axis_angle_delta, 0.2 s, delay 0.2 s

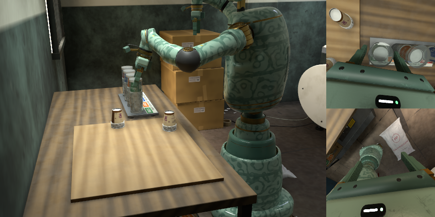R 350 -263 327, 0 0 -100, 0 -100 0, 110. L 529 331 159, 32 12 -94, 35 -94 0, 74. Base. Camera 22 1720 519, 25 -92 -31, -97 -26 -2

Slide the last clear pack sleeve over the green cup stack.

right position: 0.0 0.0 0.0
left position: -2.5 1.9 7.7; rotation: 0.72 -0.61 -0.33 0.1; gripper: 11.0
